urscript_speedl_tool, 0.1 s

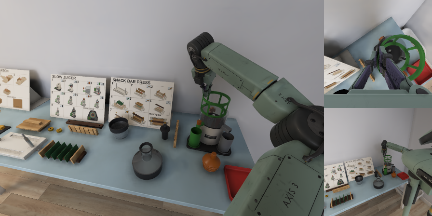R 213 306 576, 34 88 34, 70 1 -72, 6. Base. Camera 605, 0 58 82, 100 0 0

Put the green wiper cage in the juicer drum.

speedl(in_tool([0.064, 0.002, 0.059, 0.05, 0.03, 0.03]), a=5)
rq_move(255)
set_base([0.000, 0.000, 0.00])
